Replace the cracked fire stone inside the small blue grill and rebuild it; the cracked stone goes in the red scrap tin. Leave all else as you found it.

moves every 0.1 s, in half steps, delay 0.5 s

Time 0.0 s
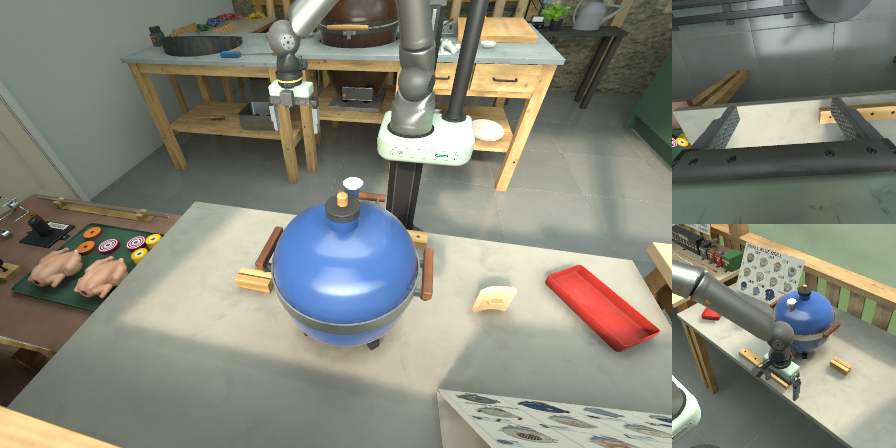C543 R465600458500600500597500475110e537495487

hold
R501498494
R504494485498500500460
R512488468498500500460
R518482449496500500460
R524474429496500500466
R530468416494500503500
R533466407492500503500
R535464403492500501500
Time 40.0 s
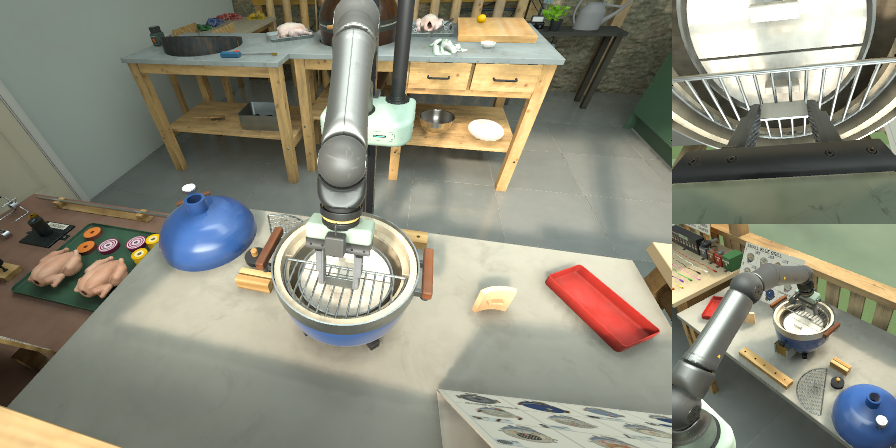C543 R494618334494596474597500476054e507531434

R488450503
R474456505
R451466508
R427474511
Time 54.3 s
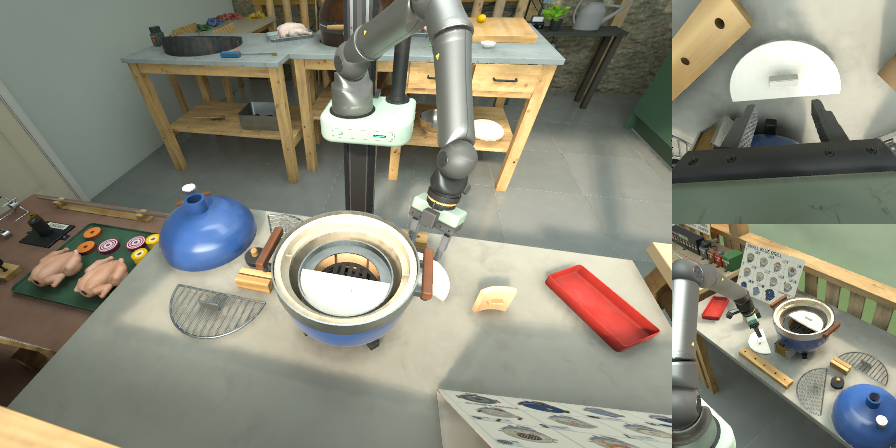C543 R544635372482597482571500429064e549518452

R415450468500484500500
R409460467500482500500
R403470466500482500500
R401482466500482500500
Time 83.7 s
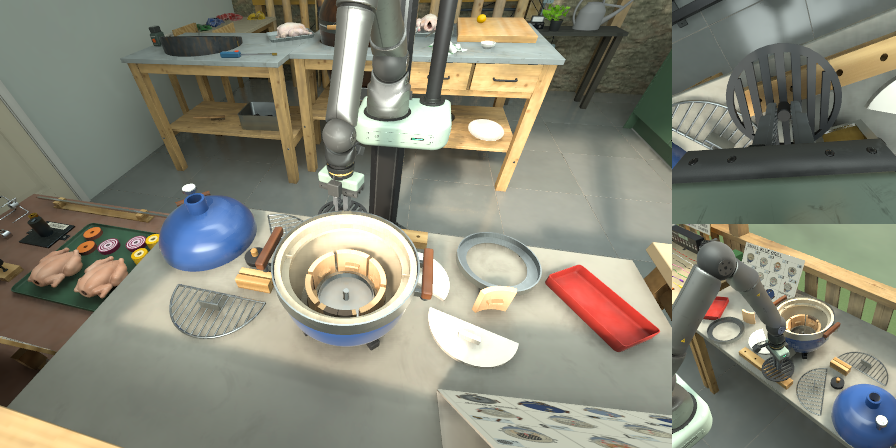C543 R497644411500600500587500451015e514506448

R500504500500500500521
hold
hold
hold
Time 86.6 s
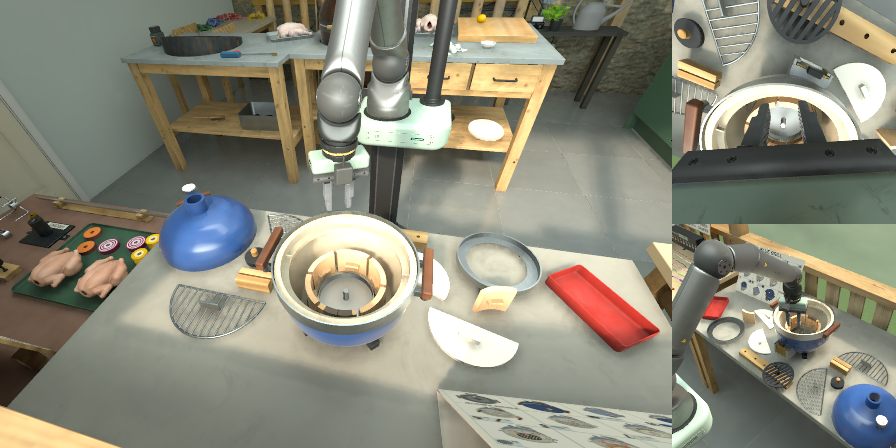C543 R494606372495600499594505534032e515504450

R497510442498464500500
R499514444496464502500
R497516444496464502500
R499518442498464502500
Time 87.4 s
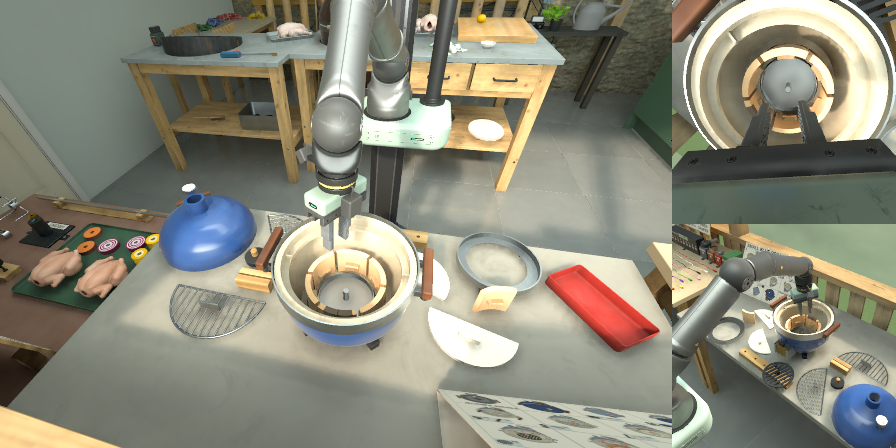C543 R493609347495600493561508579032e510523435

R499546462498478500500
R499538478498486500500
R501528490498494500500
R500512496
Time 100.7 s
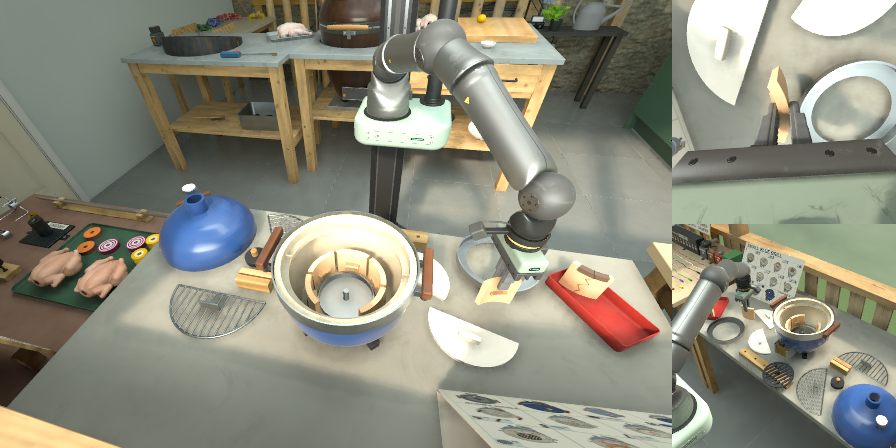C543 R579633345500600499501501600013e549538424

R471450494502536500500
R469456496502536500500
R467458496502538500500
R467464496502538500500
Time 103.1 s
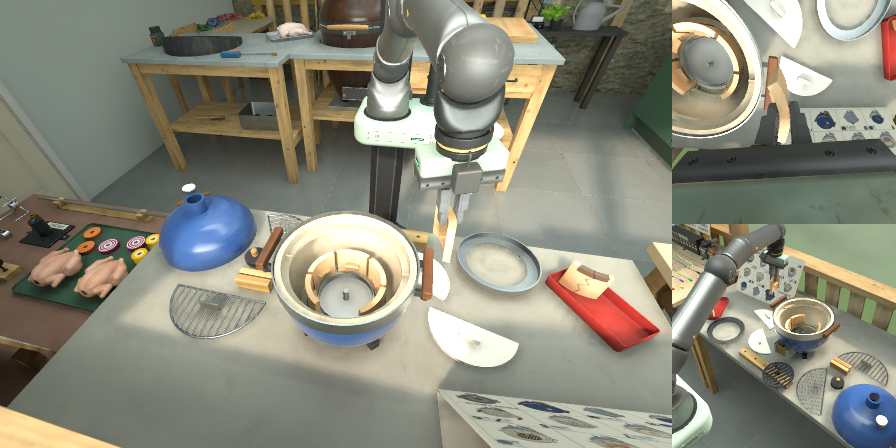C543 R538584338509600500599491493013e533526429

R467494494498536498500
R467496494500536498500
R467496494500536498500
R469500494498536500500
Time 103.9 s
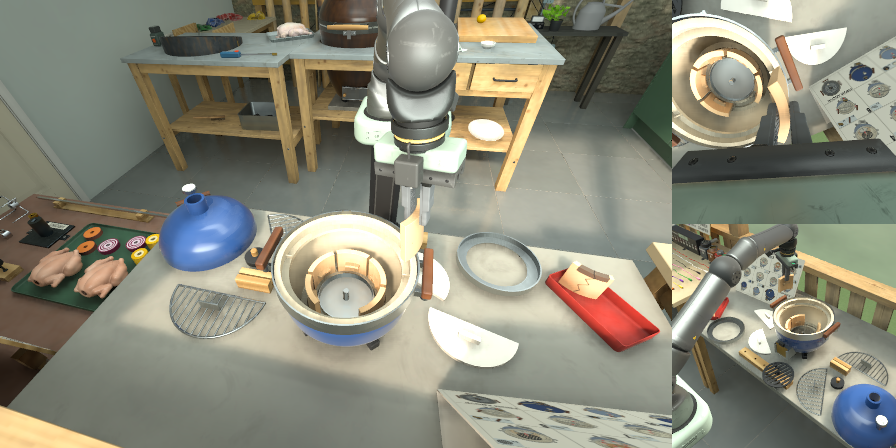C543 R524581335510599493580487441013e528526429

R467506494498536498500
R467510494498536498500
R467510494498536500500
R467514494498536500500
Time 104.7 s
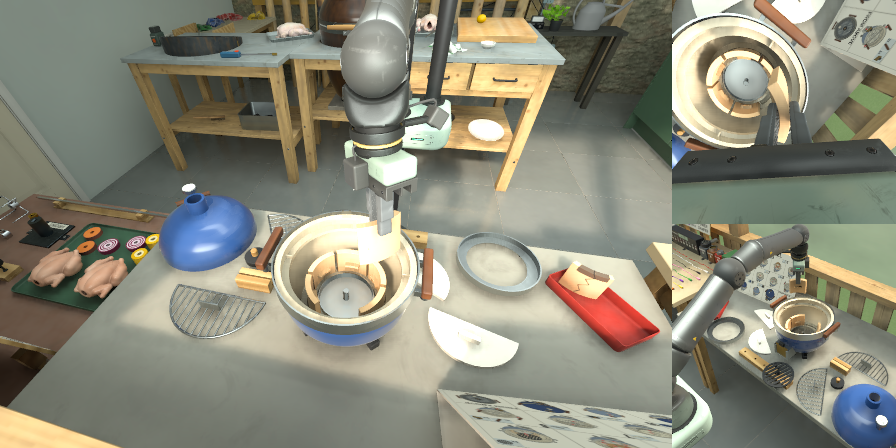C543 R510583333506599485537484408013e524526430

R467544494498536500500
R467556494496534500500
R469568496496530500500
R480572498498522500500
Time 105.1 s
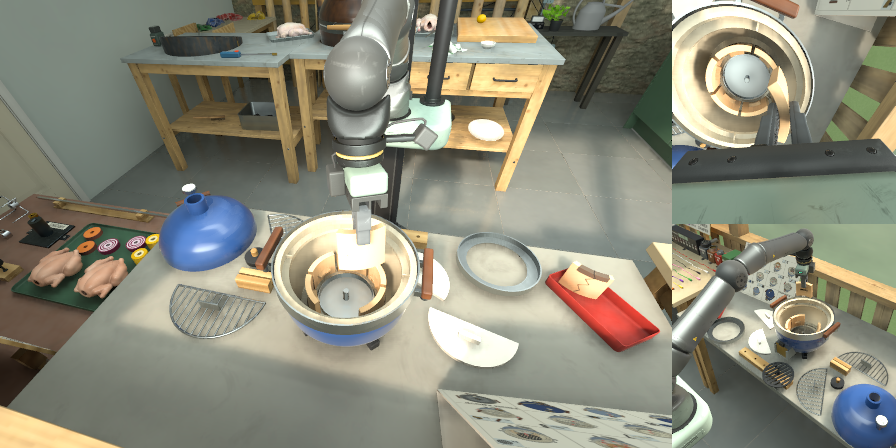C543 R502587331501599483510483402013e523528429

R490564499500512500500
R496548499500506500500
R498530498
R500514502
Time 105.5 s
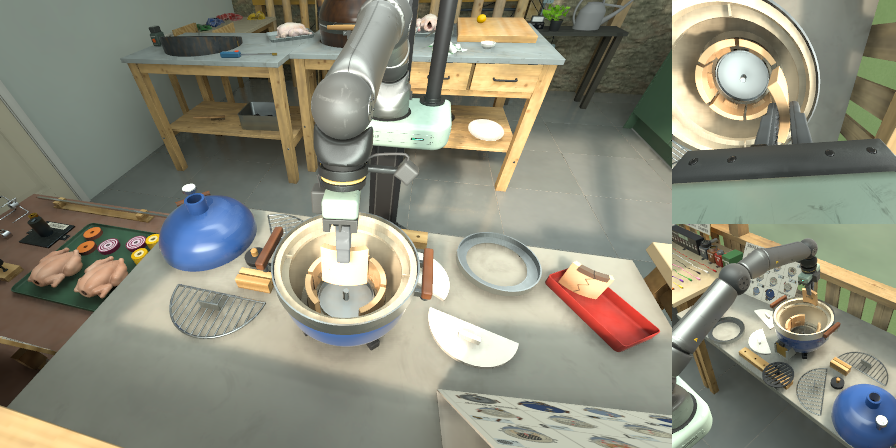C543 R495599330496598481483481403013e522532427

hold
R500498500
hold
R500502500
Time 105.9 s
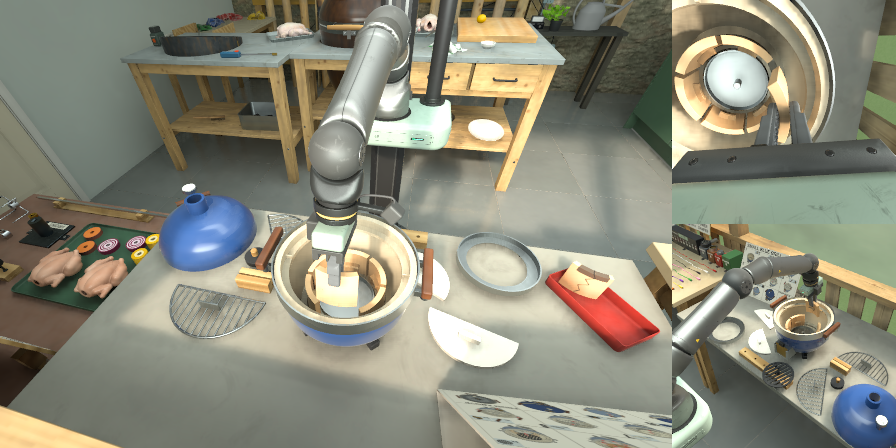C543 R493611329495598481475481405013e522537425

R500512500500502500500
R500528500502502500500
R500544498504502500500
R500552496506500499500
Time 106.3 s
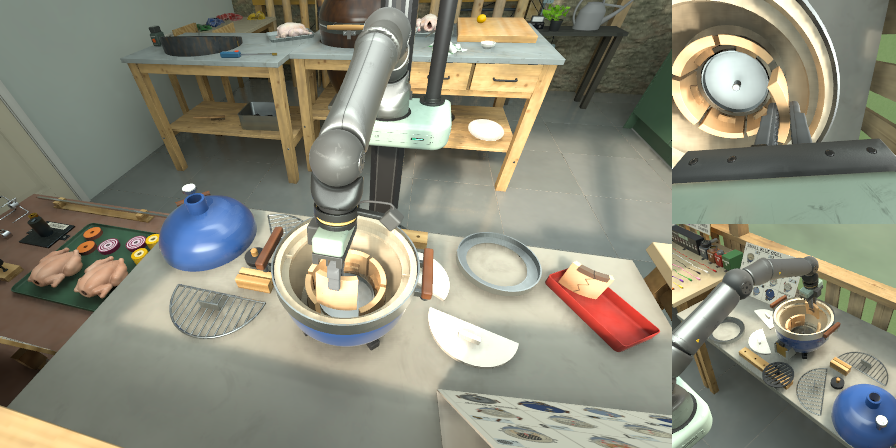C543 R493612329495598481475481405013e522537425

R499554494506500497500
R498552496506500497500
R498542498506500499500
R500528498504500500500
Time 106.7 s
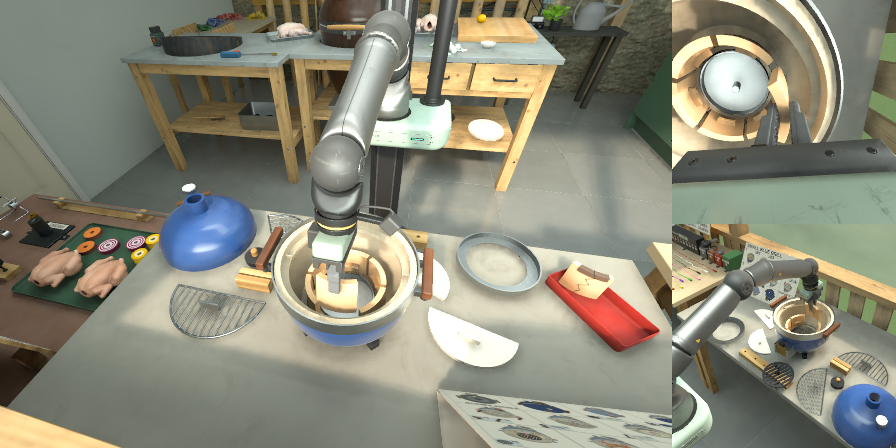C543 R493617329495598482474482405013e522541424

R500516500
R500508502
R500510502
R502516500
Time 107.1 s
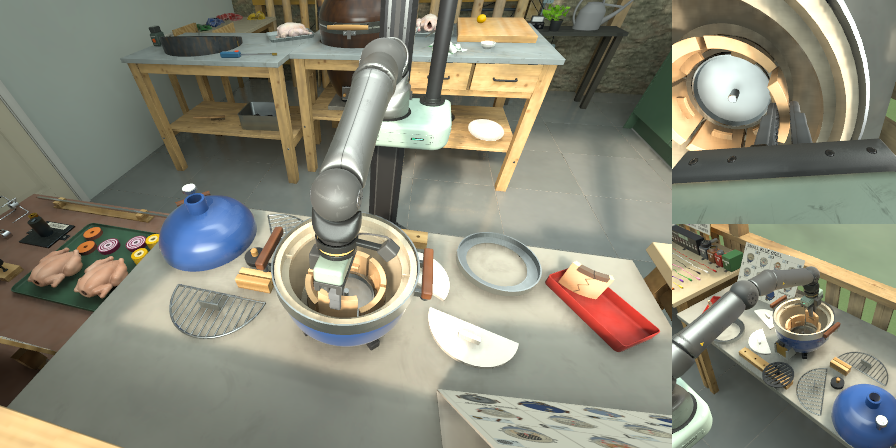C543 R492629329496599487473487404013e520553421

R500512500
hold
hold
hold
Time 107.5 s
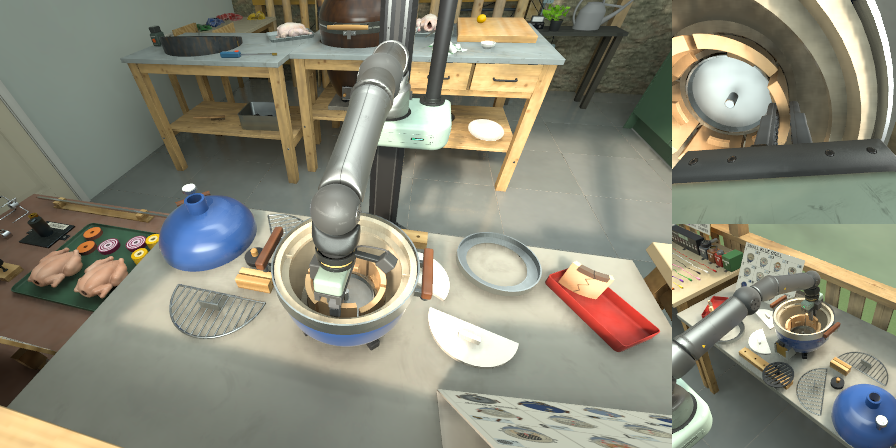C543 R493632329497599488473488404013e519555420

R500500500500500500519
hold
hold
hold
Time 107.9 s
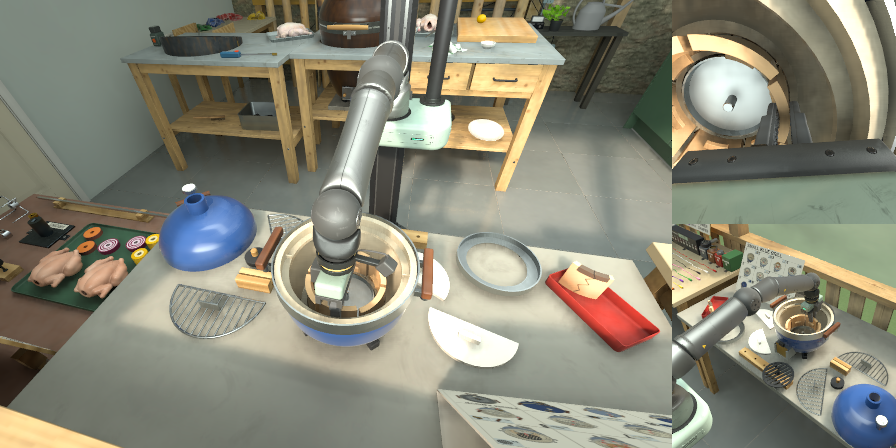C543 R493634329496599488473488404013e519556420

R500498502
R500490500
R500478500
R500460502
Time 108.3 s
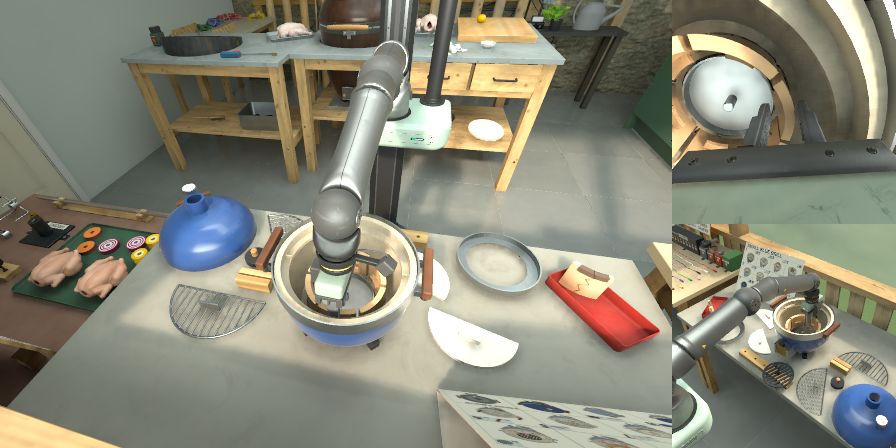C543 R493634328496599488473488404032e519556420

R500442504502498500500
R502426518502492500500
R502422536502484500504
R505428556502474500500
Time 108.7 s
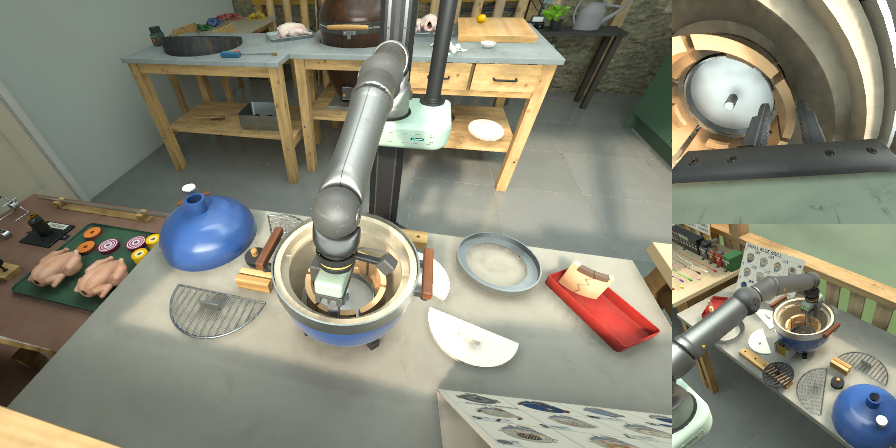C543 R493632329496599488473488404032e519555420

R505446570504468500500e496390549
R503460576504466500500e493402553
R503470576504464500500
R505482576504464500500
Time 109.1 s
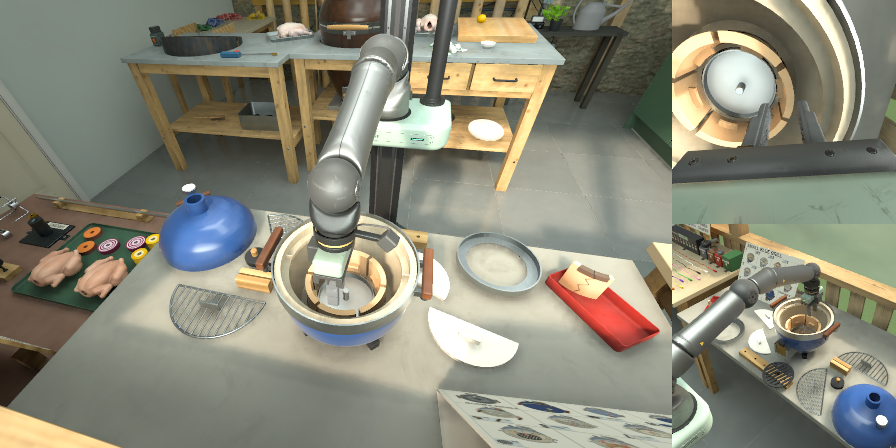C543 R493617333497599489480489403036e521541424

R505488576504466500500
R503492576504466500500
R503498574504464500500
R505502576504464501500
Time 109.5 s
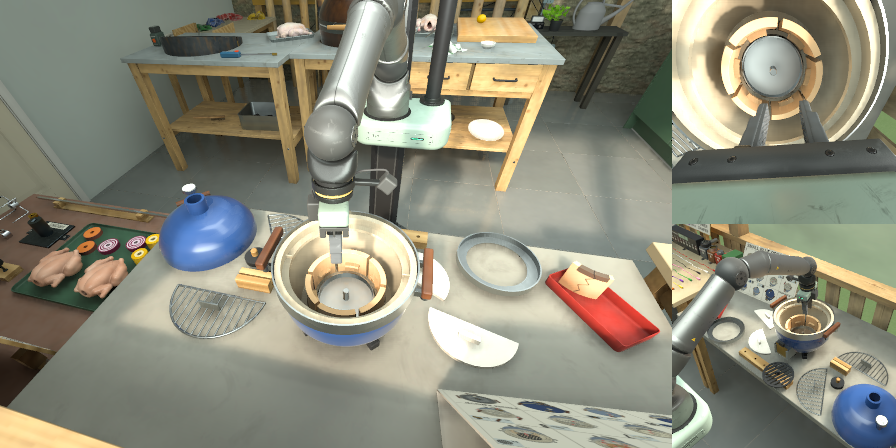C543 R494608349500600491505491401036e520519435

R503504576504466501500
R503510576504466501500
R501516576504464501500
R505520576504464501500
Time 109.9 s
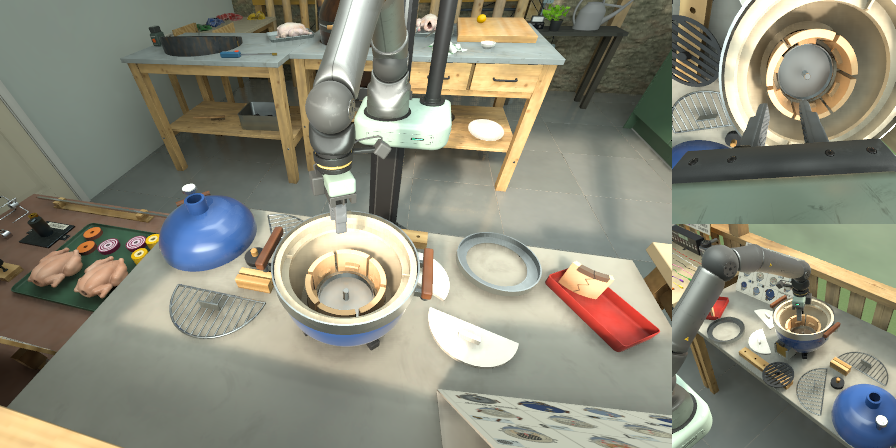C543 R495606365502600493532493405036e519506446

R503524576504466501500
R501532576504466501500
R503540574502466502500
R503554570502466502500
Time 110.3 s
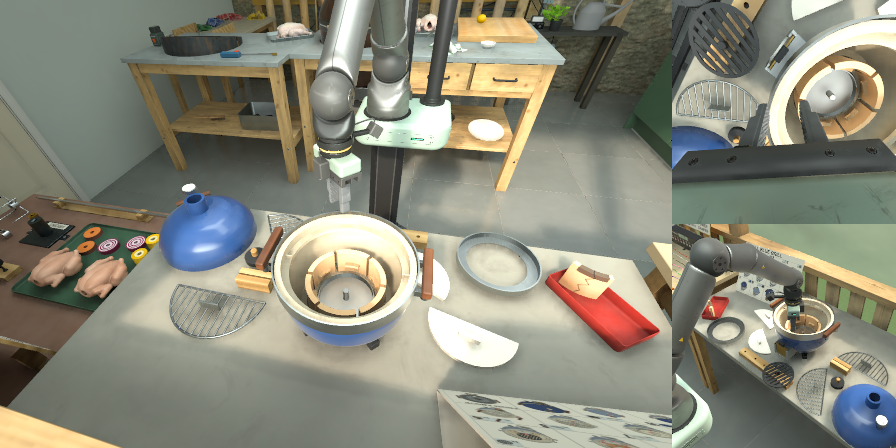C543 R496609384502600496559496419036e518498455

R504566566502470502500
R502568548502478502500
R501560528502486502500
R499544512
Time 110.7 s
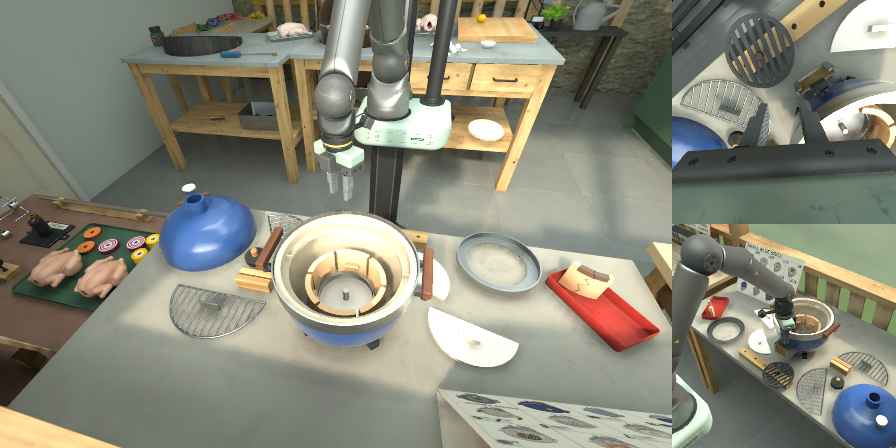C543 R496615399501600498576498435036e517494462

R500528504500498500500
R500514502
hold
hold
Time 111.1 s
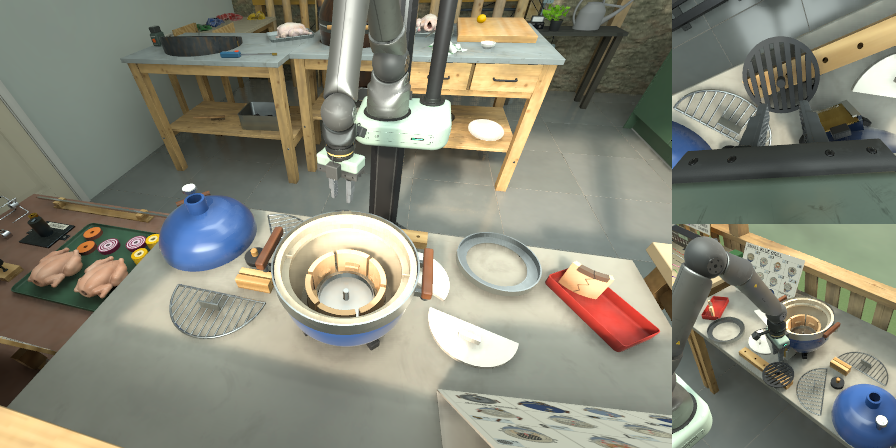C543 R497630410500600500587500450036e513497459

hold
R500508500
R500522500
R500542500
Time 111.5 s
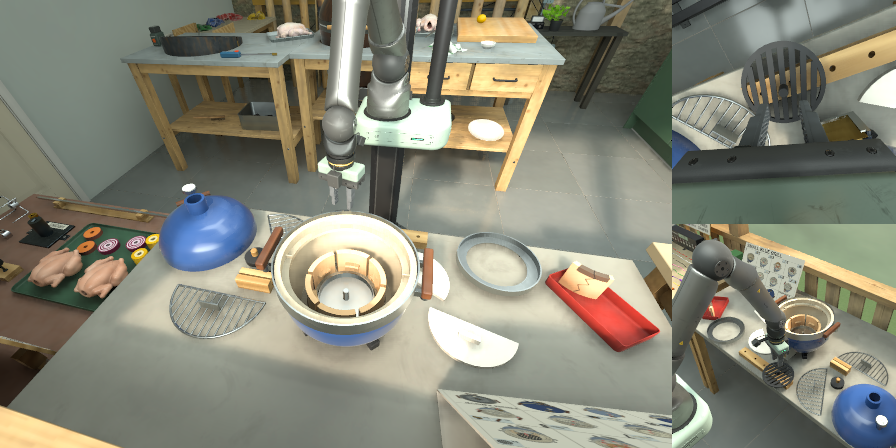C543 R497633410500600500587500451036e512499457

R500556500
R500558500
R500552500
R500536500
R500522500
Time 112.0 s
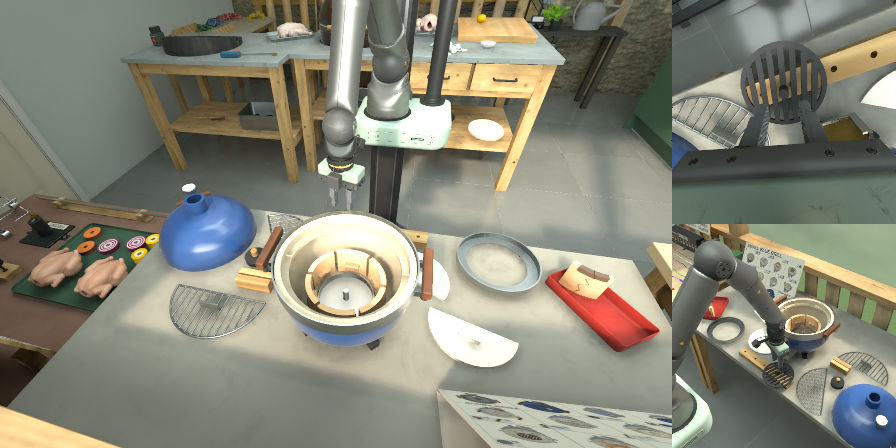C543 R497636410500600500587500450036e511501454

hold
hold
R498500500500502500464
hold
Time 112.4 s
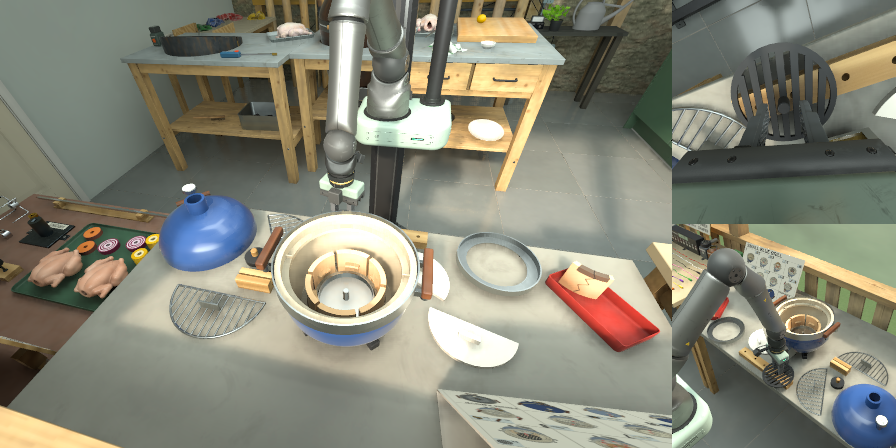C543 R497648410500600500587500451036e509509447

R500500500500500500500
hold
hold
hold
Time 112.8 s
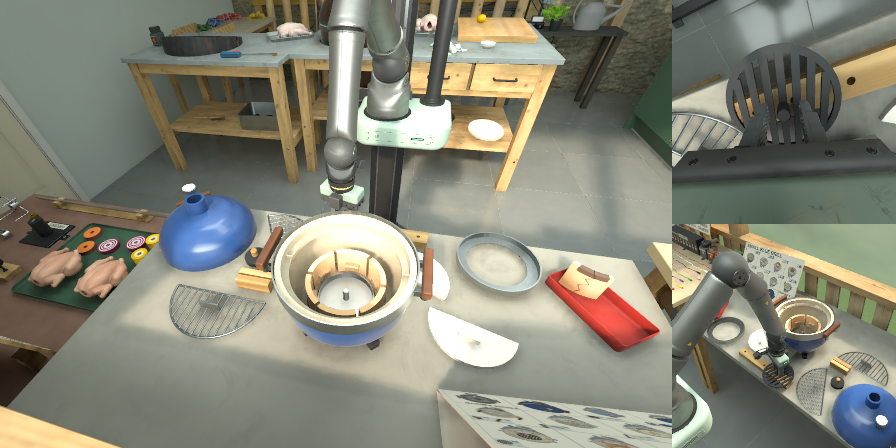C543 R497650410500600500587500450033e509509447

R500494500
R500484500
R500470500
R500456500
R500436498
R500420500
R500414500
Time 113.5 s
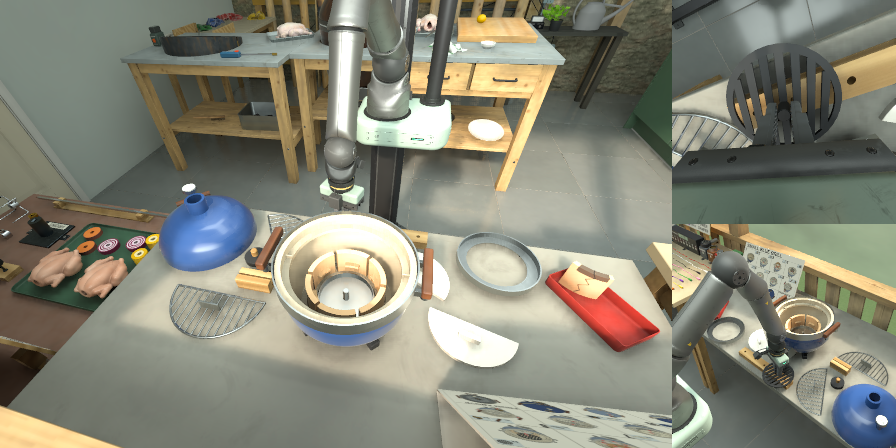C543 R497650410500600500587500450015e509509447

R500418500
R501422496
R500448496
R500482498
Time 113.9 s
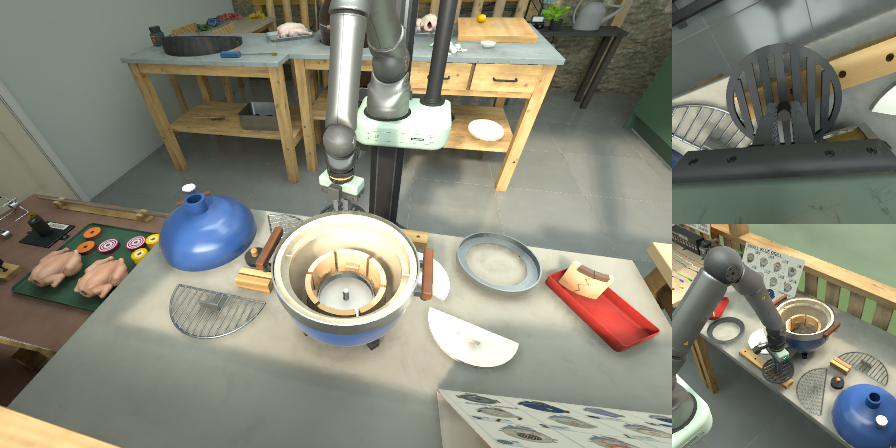C543 R497638410500600500587500450016e512500455

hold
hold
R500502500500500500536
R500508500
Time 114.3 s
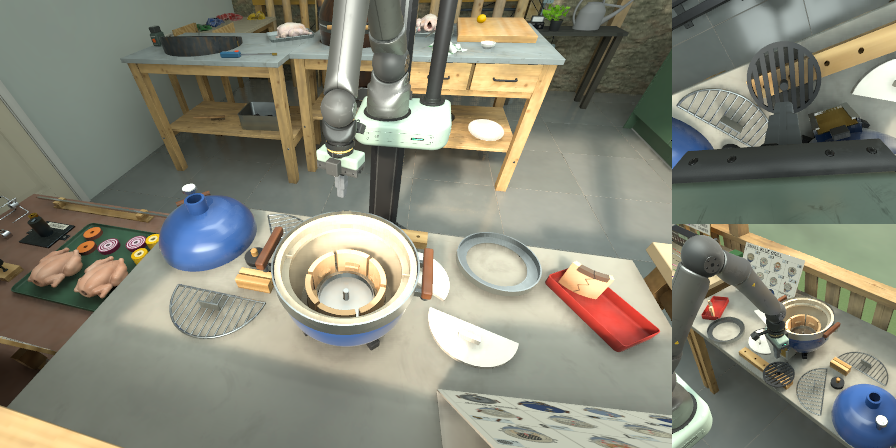C543 R497621410500600500587500450000e516492465

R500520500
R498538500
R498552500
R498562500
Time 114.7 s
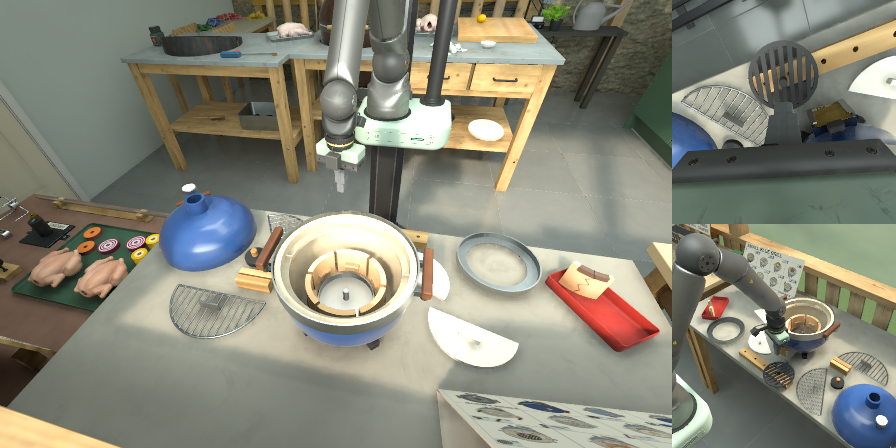C543 R497620410500600500587500450000e516492465

R500564500
R500566500
R500564500
R500558500
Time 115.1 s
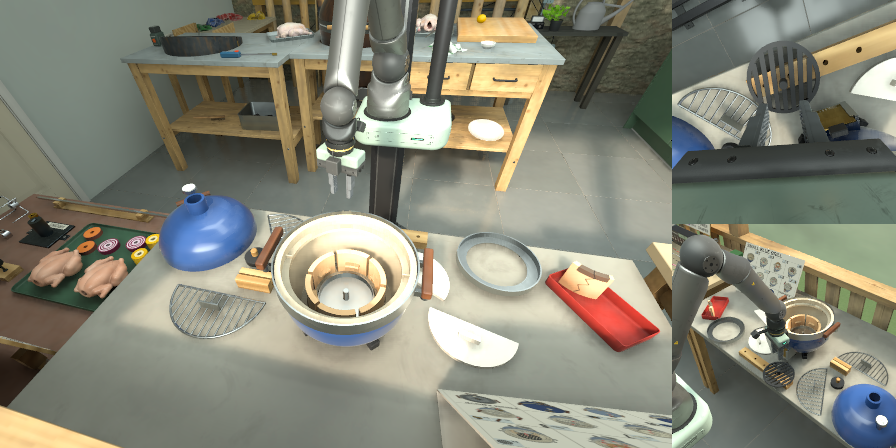C543 R496626410500600500587500450036e514496460

R500548500
R500534500
R500520500
R500508500
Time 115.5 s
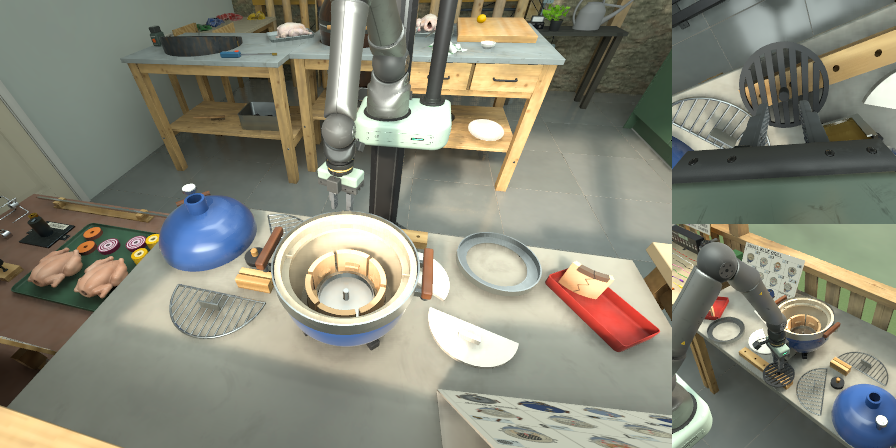C543 R496641410500600500587500450036e510504451

hold
R500500500500500500464
hold
hold
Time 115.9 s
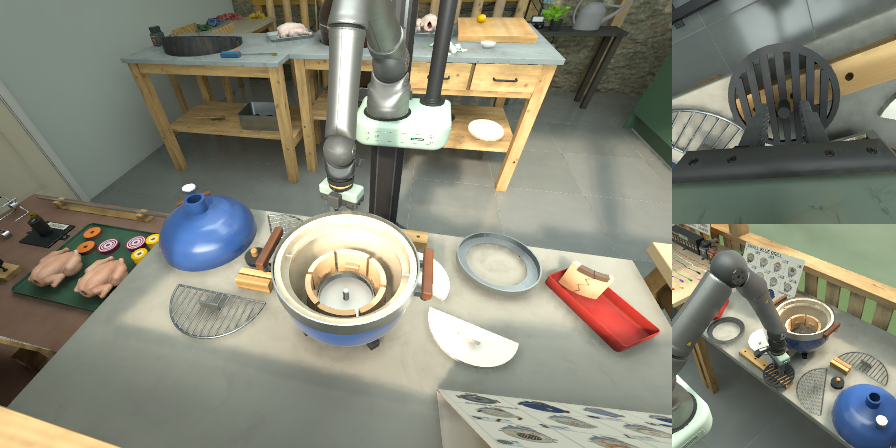C543 R496650410500600500587500450036e509510446

hold
hold
hold
R500494500
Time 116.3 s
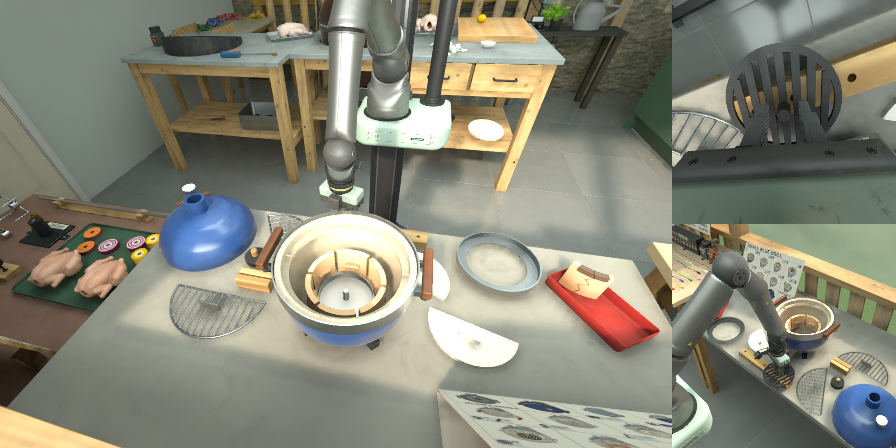C543 R496651410500600500587500450015e509510446

R500484500
R500468500
R500452500
R500432500
R500416500
R500410500
R500410500
